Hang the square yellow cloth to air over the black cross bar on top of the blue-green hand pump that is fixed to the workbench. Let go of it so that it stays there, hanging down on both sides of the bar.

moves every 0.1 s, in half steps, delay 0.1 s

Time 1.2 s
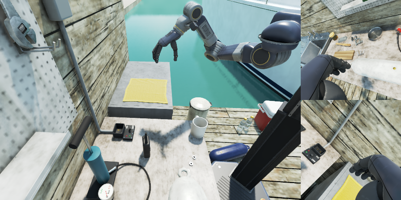C539 R519580430500600500401500489083t515498624i521597626m504595625r488594622l472597606e594580460 L578541292500600500576500565096t515512623i521394624m504394625r487393622l472396602e643531260

R496580540500536502500t501521501i500489502m500494500l501497501e514580466
R497580540502534500500t500502500i500490500m500498500r500499500e516574463
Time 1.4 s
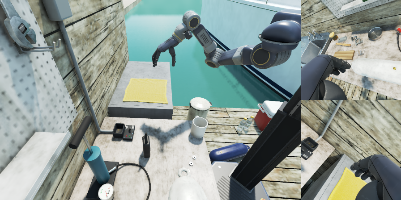C539 R518589434500600499400500503080t515501625i521599626m504594626r488593622l472595607e596589457 L578541292500600500576500565096t515512623i521394624m504394625r487393622l472396602e643531260

R499580539502534500500m500499500e514572457
R499578539500536500500e511576444
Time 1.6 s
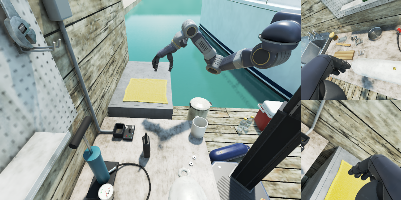C539 R517598439500600500401500515066t515509625i521589628m504591626r488593622l473594607e598597453 L578541292500600500576500565096t515512623i521394624m504394625r487393622l472396602e643531260

R501578539500536500500t500513499i500503500m500496499e504578431
R501580539502536500500t500498500i500502500m500501500e504574423
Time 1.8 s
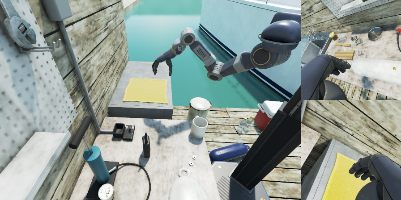C539 R517606443500600499404500529074t515503625i521592626m504592625r488593622l473594607e599605447 L578541292500600500576500565096t515512623i521394624m504394625r487393622l472396602e643531260

R501582537502534500500i500499500m500501500e503566419
R501582537502534500500i500499499e503556419
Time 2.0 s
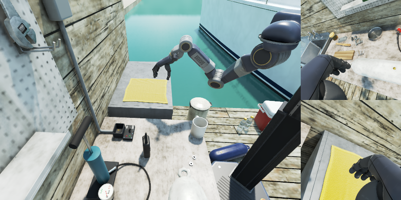C539 R517616447500600499409500542068t515508625i521593626m504590625r488593622l473594607e599614439 L578541292500600500576500565096t515512623i521394624m504394625r487393622l472396602e643531260

R500586535502536500500t500496499e503548421
R500586535502536501500e503538429
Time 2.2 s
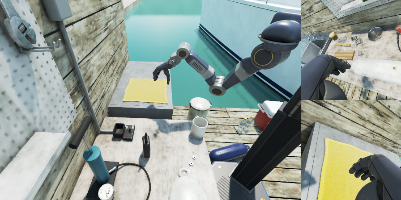C539 R517625451500600499415501553074t515502625i521592626m504592625r488593622l473594607e600620430 L578541292500600500576500565096t515512623i521394624m504394625r487393622l472396602e643531260

R498586532502534501500
R497582528500532500500
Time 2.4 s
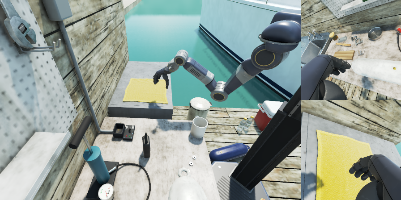C539 R517635455500600500423500564075t515502624i521592625m504592625r488593622l473594607e600624422 L578541292500600500576500565096t515512623i521394624m504394625r487393622l472396602e643531260

R498568523500528500500
R500548516500520502500
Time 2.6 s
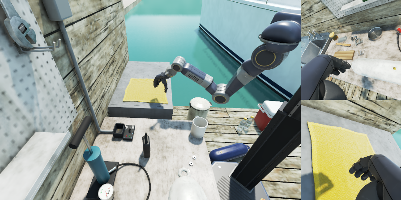C539 R516644458501600499431501573075t515502624i521592625m504592625r488593622l473594607e601626418 L578541292500600500576500565096t515512623i521394624m504394625r487393622l472396602e643531260

R500526508502512501500
hold
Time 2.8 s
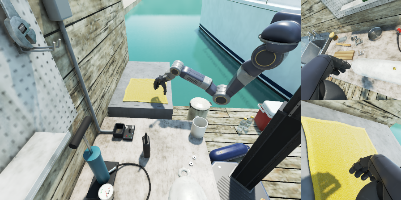C539 R516648459500600500436500577075t515502624i521592625m504592625r488593622l473594607e602627417 L578541292500600500576500565096t515512623i521394624m504394625r487393622l472396602e643531260

R502500500500500500500
hold
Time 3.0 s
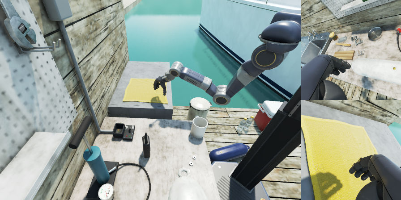C539 R515649459500600500437500578075t515502624i521592625m504592625r488593622l473594607e602627416 L578541292500600500576500565096t515512623i521394624m504394625r487393622l472396602e643531260

hold
R504510499
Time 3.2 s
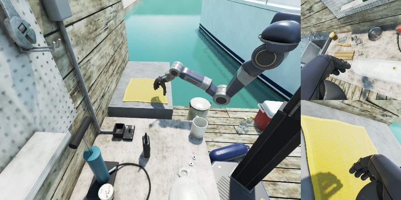C539 R515649459500600500437500578075t515502624i521592625m504592625r488593622l473594607e602627417 L578541292500600500576500565096t515512623i521394624m504394625r487393622l472396602e643531260

R504532499
R506546499500498500500
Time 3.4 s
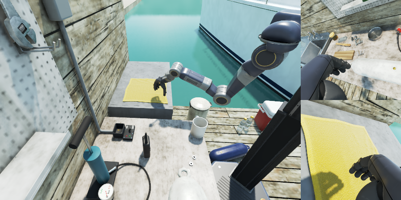C539 R516653459500600500437500578075t515502624i521592625m504592625r488593622l473594607e603627416 L578541292500600500576500565096t515512623i521394624m504394625r487393622l472396602e643531260

R506548499
R506544499
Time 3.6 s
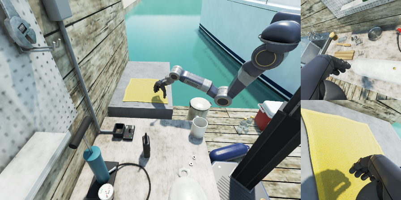C539 R516658459500600500436500577075t515502624i521592625m504592625r488593622l473594607e604628414 L578541292500600500576500565096t515512623i521394624m504394625r487393622l472396602e643531260

R504536499
R504528499
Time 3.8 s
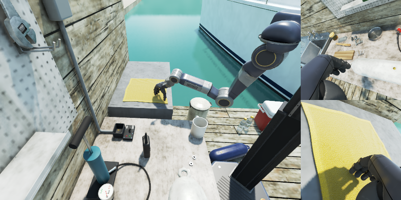C539 R516661459500600500436500577075t515502624i521592625m504592625r488593622l473594607e605629413 L578541292500600500576500565096t515512623i521394624m504394625r487393622l472396602e643531260

R504522499
R504514499
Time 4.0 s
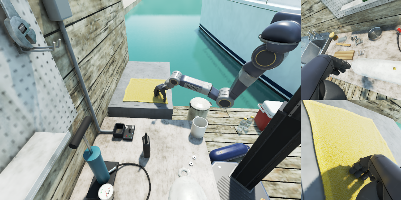C539 R516664459500600500436500577075t515501624i521592625m504591625r488593622l473594607e606629412 L578541292500600500576500565096t515512623i521394624m504394625r487393622l472396602e643531260

R504512499
hold
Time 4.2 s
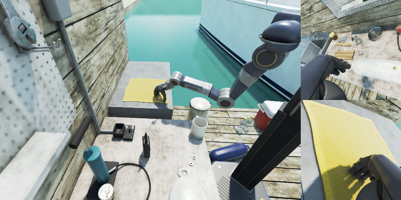C539 R516664459499600501436499577075t515501624i521592625m504592625r488593622l473594607e606629412 L578541291500600500576500565096t515512623i521394624m504394625r487393622l472396602e643531260

hold
R504512499t500507501i500495500m500495501r500495500l500490502
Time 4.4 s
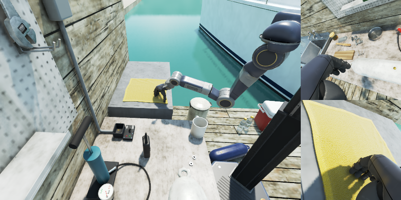C539 R516664459499600501436499577076t515501624i521592625m504591625r488593622l473594607e606629412 L578541291500600500576500565096t515512623i521394624m504394625r487393622l472396602e643531260

hold
Rt500507500i500495500m500495500r500495500l500491501
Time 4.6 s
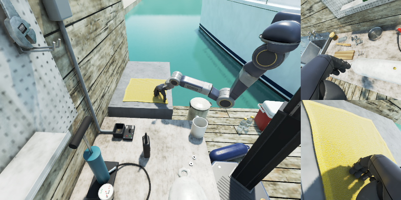C539 R516664459499600501436499577074t515502624i521590625m504590625r488590622l473589609e606629412 L578541291500600500576500565096t515512623i521394624m504394625r487393622l472396602e643531260

Ri500495500m500495500r500495500l500494500
Ri500495500m500495500r500495500l500495500
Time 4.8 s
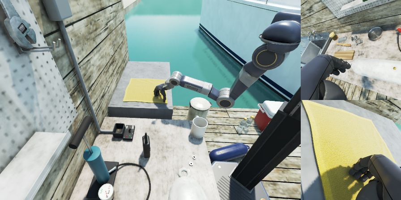C539 R516664459499600501436499577069t515504624i521588625m504588625r488587622l473583609e606629412 L578541291500600500576500565096t515512623i521394624m504394625r487393622l472396602e643531260

Rt500506500i500495500m500495500r500495500l500495500
Rt500507500i500495500m500495500r500495500l500495500
Ri500495500m500495500r500495500l500495500
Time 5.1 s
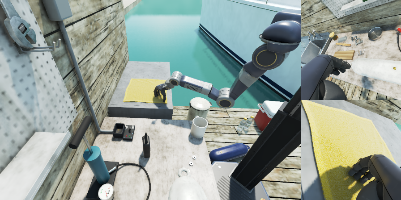C539 R516664459499600501436499577066t514505624i521585625m504586625r488583622l473579609e606629412 L578541291500600500576500565096t515512623i521394624m504394625r487393622l472396602e643531260

Rt501507500i500495500m500495500r500495500l500495500
Rt501507500i500495500r500495500l500495500
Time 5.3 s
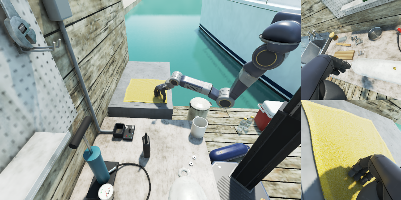C539 R516664459499600501436499577061t514507624i521584625m504583625r488580622l473576609e606629412 L578541291500600500576500565096t515512623i521394624m504394625r487393622l472396602e643531260

Rt501507501i500495501m500496501r500495500l500495500
Rt501507501i500495501m500496501r500495500l500495500
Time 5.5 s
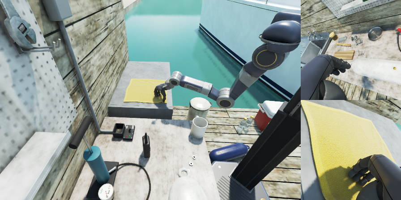C539 R516664459499600501436499577058t514509624i521582625m504581625r488577622l473573609e606629412 L578541291500600500576500565096t515512623i521394624m504394625r487393622l472396602e643531260

Ri500495500m500496501r500495500l500495500
Rt500506500i500494499m500495500r500495500l500495500
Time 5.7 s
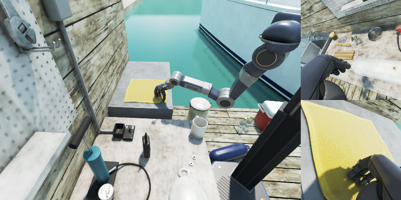C539 R516664459499600501436499577054t515511624i521580626m504579625r488574622l473570609e606629412 L578541291500600500576500565096t515512623i521394624m504394625r487393622l472396602e643531260

Rt500506500i500494500m500495500r500495500l500495500
Ri500495500m500495500r500495500l500495500
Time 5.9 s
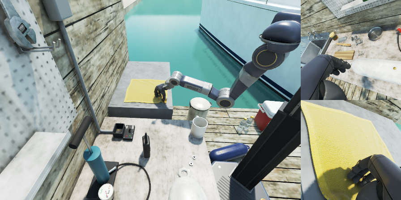C539 R516664459499600501436499577050t515512625i521577625m504577625r488571622l472567609e606629412 L578541291500600500576500565096t515512623i521394624m504394625r487393622l472396602e643531260

Rt501506500i500495500m500495500r500495500l500495500
Rt501506500i500494500m500495500r500495500l500495500
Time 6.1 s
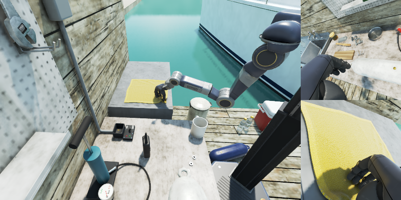C539 R516664459499600500436499577046t514513625i521575626m504574625r488568622l472564609e605629412 L578541291500600500576500565096t515512623i521394624m504394625r487393622l472396602e643531260

Rt501507500i500494500m500495500r500495500l500495500
Rt501507500i500494500m500495500r500495500l500495500
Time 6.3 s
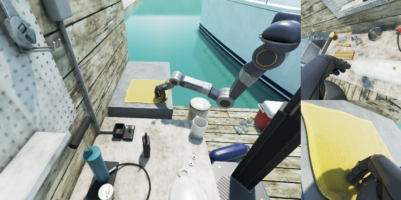C539 R516664459499600500436499577041t514515625i521571626m504571625r488564622l472560609e605629412 L578541291500600500576500565096t515512623i521394624m504394625r487393622l472396602e643531260

Rt500508500i500494500m500495501r500495500l500495500
Rt500508500i500494500m500495501r500495500l500495500
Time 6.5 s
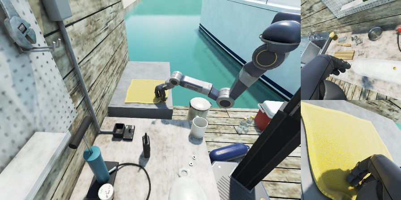C539 R516664459499600500436499577036t515517625i521568626m504568625r488561622l472557609e605629412 L578541291500600500576500565096t515512623i521394624m504394625r487393622l472396602e643531260

Rt500508500i500493500m500495500r500495500l500495500
Rt501508500i500493500m500494500r500495500l500495500
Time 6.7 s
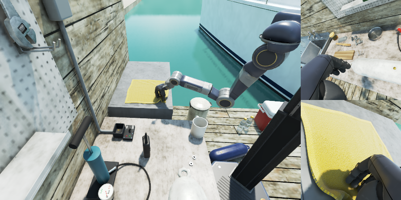C539 R516664459499600500436499577032t514519625i521566626m504565626r488559622l472554609e605629412 L578541291500600500576500565096t515512623i521394624m504394625r487393622l472396602e643531260

Rt501509500i500493500m500494500r500495500
Rt501509499i500493499m500495500r500495500
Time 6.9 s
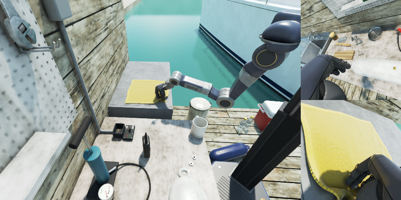C539 R516664459499600500436499577026t514522625i521562626m504562625r488556622l472551609e605629412 L578541291500600500576500565096t515512623i521394624m504394625r487393622l472396602e643531260

Rt501510499i500492499m500495500r500495500
Rt500509499i500493499m500495500r500495500
